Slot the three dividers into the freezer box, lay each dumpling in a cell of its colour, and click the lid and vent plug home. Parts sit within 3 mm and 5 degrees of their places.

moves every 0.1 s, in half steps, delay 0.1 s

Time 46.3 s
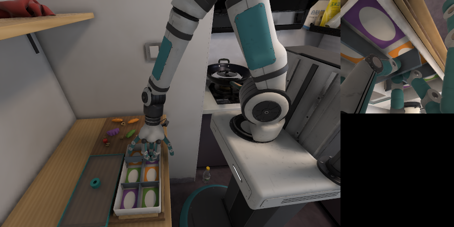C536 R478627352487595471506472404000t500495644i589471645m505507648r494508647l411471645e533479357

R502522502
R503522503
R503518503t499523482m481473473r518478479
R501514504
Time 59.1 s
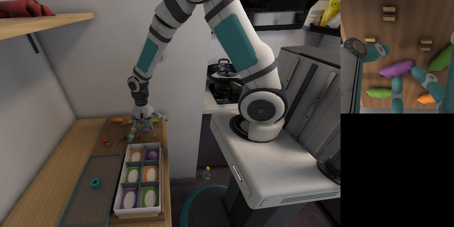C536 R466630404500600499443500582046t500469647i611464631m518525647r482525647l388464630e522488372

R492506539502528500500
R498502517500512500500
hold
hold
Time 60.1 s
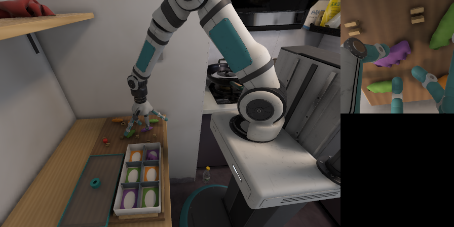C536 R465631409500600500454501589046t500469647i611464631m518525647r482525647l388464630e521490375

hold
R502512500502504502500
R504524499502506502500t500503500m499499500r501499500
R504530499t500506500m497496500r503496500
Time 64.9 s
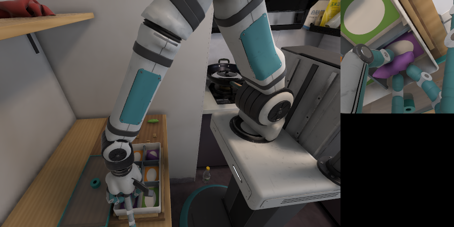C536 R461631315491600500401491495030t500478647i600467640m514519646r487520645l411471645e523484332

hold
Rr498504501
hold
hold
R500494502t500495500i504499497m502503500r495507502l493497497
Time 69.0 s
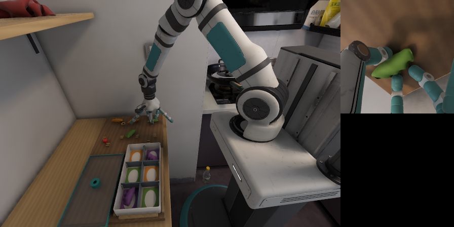C536 R473637427500600499500501600033t500476647i613463629m514520647r486520647l387463629e522495386

Rt500500499m497496500
Rt500499499m497496500
Rt500501500m500499500r500499500
Rt500505499i499500501m499498498r502497499l501501501
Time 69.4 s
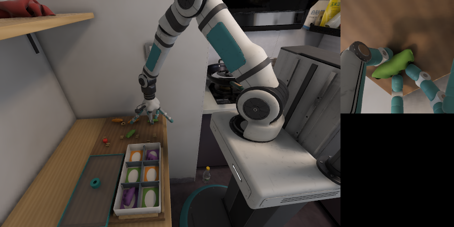C536 R473637427500600500500500600031t500476647i613463629m512517647r485521646l387463629e522495386

Rt500508497i496501504m498496497r503495498l504502503
Rt500505498i494502506m498497498r503496498l506502505
Ri493502506l506502505
Rl506502505
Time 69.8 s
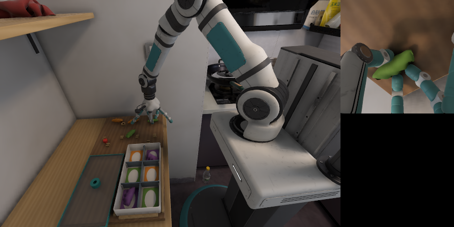C536 R473637427500600499500501600028t500479646i607465635m512517646r486520646l393465634e522495386

Rt500504498i497501502m498497498l506502505
R502494498i499501501l506502504
R503472493500498500500l505502504
R500448484500492502500i501500499l504501503
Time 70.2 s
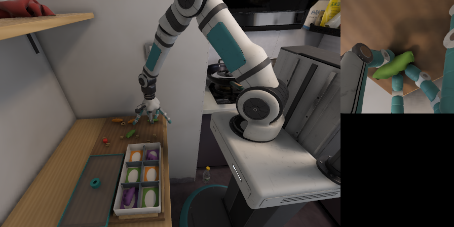C536 R473635426500600499499501600026t500480646i602467639m511517646r487519646l400468639e523494385

R497436462500480502500m498496498l503501502
R493438436500466502500m498496499l500500499
R489454414500454502500i497501502l499500499
R487470400500448502500i496501503l502500501
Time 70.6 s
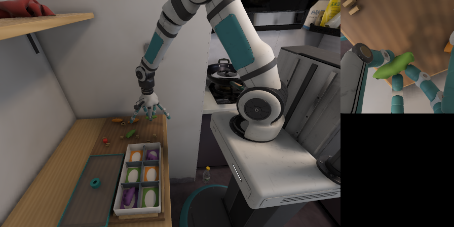C536 R471624417499600500481500598026t500480646i602467638m511517646r487519645l402468641e527487378

R486484393500444502500t500505498i495501503m498496498r502497499l505501503
R485494389501442504500
R485498389501442504500m498495497l504501502
R487498388501442504500i497501502r503497498l503501501
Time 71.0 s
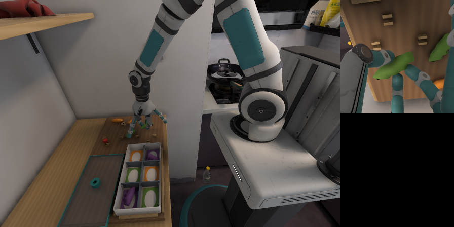C536 R468621391496600500438497579025t500480645i597468642m511516646r487519646l406469643e530481363

R487498388501440504500i496502502l503501501
R487498388501440504500l503501501
R485500389501442504500
R485500391502442502500i497501501
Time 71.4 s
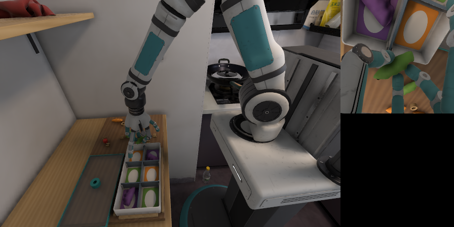C536 R464621366494600500411495545025t500480646i593470644m511516646r488518645l410470644e531479354

R486504396503446503500
R486508405501450504500
R489518418500456502500
R491526432500462502500
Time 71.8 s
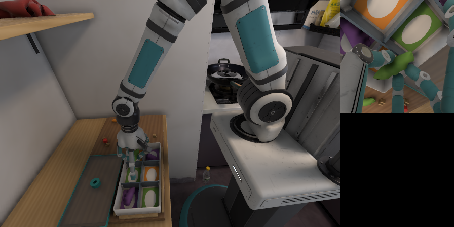C536 R461624346492600500401492508025t500480645i590471645m511516646r488518645l410471645e528480346

R496534454500474502500
R498536474500486502500t500503498i499500500m498497498r501498499
R500524490t500501500i499500500m499499500r500499500
R502508498498498500500t500499500i501500500m500501500r500501500
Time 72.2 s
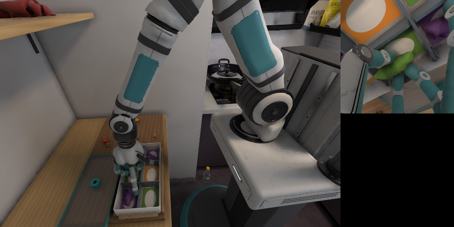C536 R460630338492600501400492495025t500480645i589471645m511516646r488518645l406469642e523483342

Ri501500500m501501500
R503502503t500499500r499501500
Rt500499500m501501500r499501500l504502502
Rt500498500m501502500r499501500l505502503
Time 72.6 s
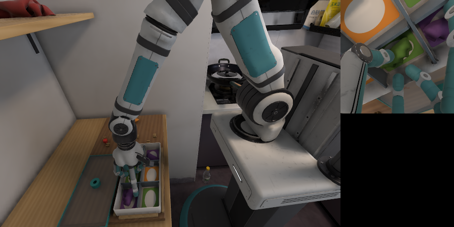C536 R460630338492600501400492495027t500479646i590472645m512517646r488519645l406469642e522484342

Rm501501500l506502503
Rr500499500
Rl508503504
Rl509503504
hold
Ri500499500l510504505
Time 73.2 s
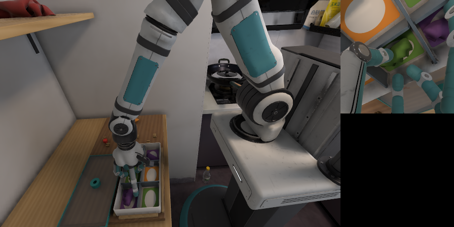C536 R460630338492600501400492495029t500477646i590472645m513518646r487519645l406469642e522484342

Rt500499500m501501500r500501500l510504505
R502498502t500495500i505497497m504505500r497504500l505502503
R503490503t500498500i509496495m502503500r499501500l498500500
R501474514496504501500t500495501i509496495m503504501r497503501l490497494
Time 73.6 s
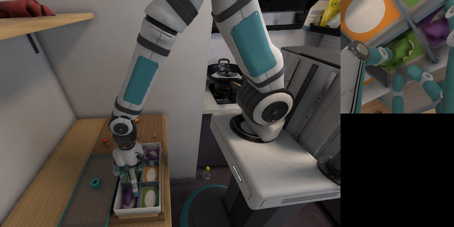C536 R460630338492600500400492495036t500474646i594470643m515521646r486521645l409471644e523483343

R498460529496510501500t500497501i516494489l486495492
R491462558498520498500t500496501i513496490m502503501r497503501l486495490
R485474586498530498500i510497492l489496491
R480490601497536497500t500498500m501502500r498502500l496499496
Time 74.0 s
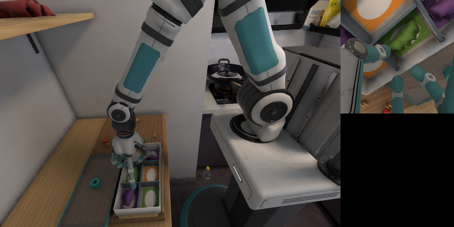C536 R458623349492600500401492509043t500470647i609464632m517524647r483524646l394465635e527481348

R481502607497538497500i503499497
R481508607497540497500r499501500
R481510607500540498500
R482512609500540498500i501500499
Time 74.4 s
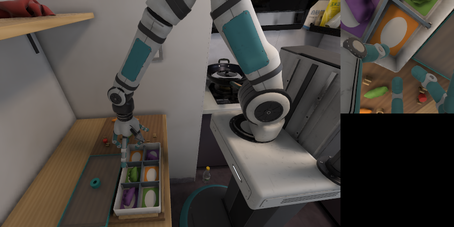C536 R454624369495600499406495534045t500469647i612464630m518525647r482525646l395466636e523483355

R482512609500540498500
R480512607499540496500
R480512607501538496500
R481512607502538498500
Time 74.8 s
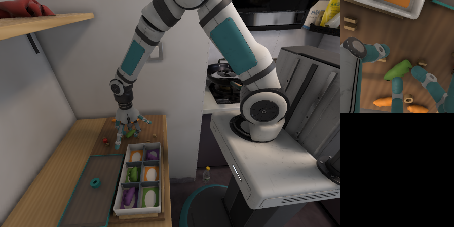C536 R449627395497600499422499562045t500469647i612464629m518525647r482525646l395466636e516491368

R481510605502540498500
R481510605500540498500
R483510604500538498500
R484510592502532498500
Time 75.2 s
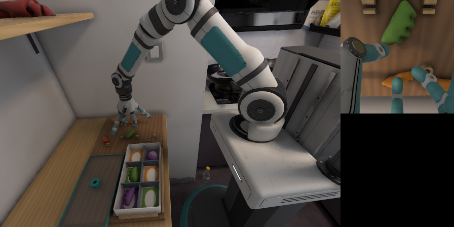C536 R444630418499600499443500582045t500469647i612464629m518525647r482525646l395466636e512500380

R488508573502526498500
R495504540502516500500
R499498513
hold
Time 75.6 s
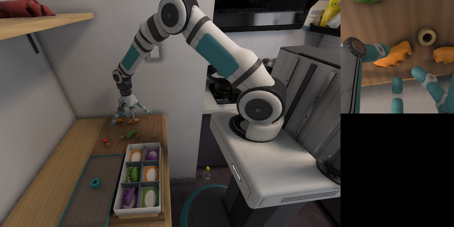C536 R443631428500600500454501589045t500469647i612464629m518525647r482525646l395466636e510505385

hold
hold
hold
R503510497500502500500
R503524497500504500500t500502500m499498500r500499500l492497493
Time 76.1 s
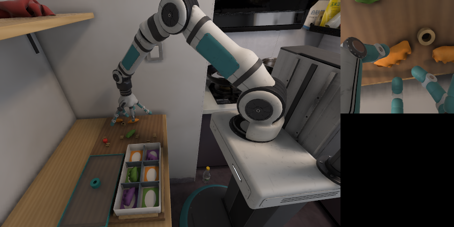C536 R442631428500600500454500589045t500469647i612464629m518525647r482525646l395466636e509505384

R503530497t500505500m497495500r502496500
R502524500
R502514500t500505500m497495500r503497500
R502502500500500502500t500505500m497495500r503497500
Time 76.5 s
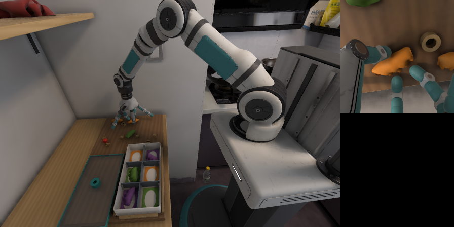C536 R443637428500600500456500590037t500474647i612464629m515521647r484522646l388463630e508508386

Rt500505500m497496500r503496500
Rt500499500m496495500r499500500
Rt500503498i499500501m498498498r501497498l501500501
Rt500507497i497501503m497496497r503495497l503501503
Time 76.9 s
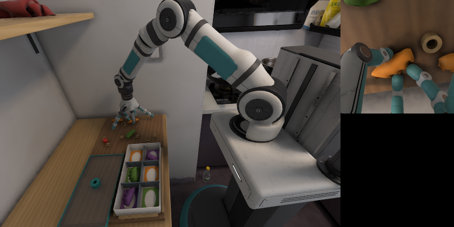C536 R443637428500600500456500590032t500476647i612464629m513517648r485521647l387463629e508508386

Rt500507497i495501504m498497497r503496498l506502505
Ri494502505m499497498l507502506
Rt500505498i494502505m499496499r502496499l506502505
Ri494502505l506502505
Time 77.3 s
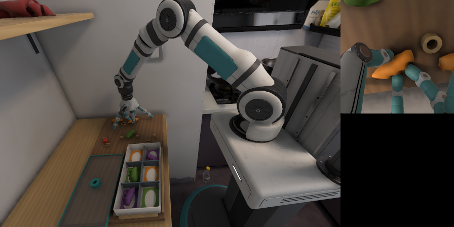C536 R443637428500600500456500590028t500479646i607465634m512517646r486519646l393465635e508508386

Ri494502504l506502505
Rt500505498i494502504m498496498l505502504
R502494498i494502504r501496499l503501502
R503474495t500505498i493502504
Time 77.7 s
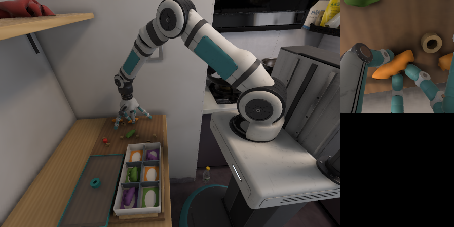C536 R443637428500600500456500590026t500479646i600467639m511516646r487519646l400467640e508508385

R506448488i493502504m499495498
R510432471t500505498i493502504r501496498
R513430450500500502500
R518442428
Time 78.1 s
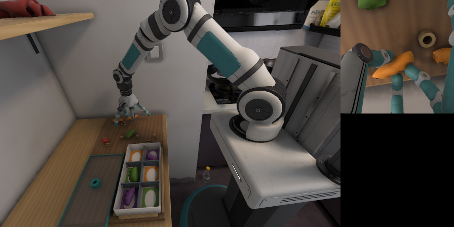C536 R444626424499600500456500590025t500480646i592470644m512516646r487518646l403468642e513499380

R523458413498498502500
R527478402498484502500
R528490397501468504500
R529496395501446504500
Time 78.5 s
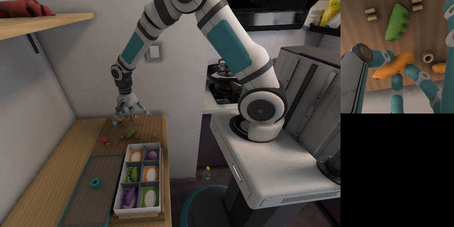C536 R449619405497600500449498586025t500480646i590470645m512516646r487518646l403469642e520489369

R527496395501428504500
R528500397503420503500
R526504400505422503500
R526510406503428503500
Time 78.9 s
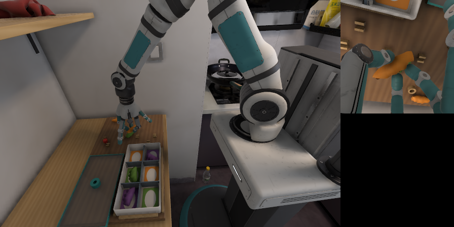C536 R454619382494600500413495549025t500480646i590470645m512516646r487518646l403469642e526483359

R524516417503434503500
R519526432502444502500
R514534445502456502500
R510542465500472502500
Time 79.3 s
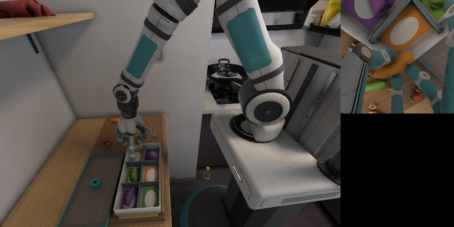C536 R458624366492600500400492505025t500480646i590470645m512515646r487518646l403469642e525482354

R506540482500486502500t500503498i499500500m499496498r501497499l498499499
R505524495t500501500m500499500r500499500l499500499
R504506499t500499500i501500500m500501500r500501500l500501500
Ri501500500m501501500r499501500l501500500
